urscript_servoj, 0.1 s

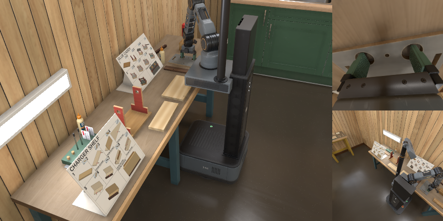R joints 47 46 115 0 19 -133, 330 -288 21, 0 0 -100, -100 6 0, 94. Torso joints 561. Base. Camera -492 1927 1305, 34 -72 -61, -92 -40 -5
servoj([0.8172, 0.8068, 2.0000, -0.0044, 0.3400, -2.3273])
rq_move(0)
set_torso([0.561])
set_base([0.000, 0.000, 0.0000])

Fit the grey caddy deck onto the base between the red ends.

servoj([0.8174, 0.8269, 1.9926, -0.0037, 0.3268, -2.3275])
set_base([0.000, 0.000, 0.0002])
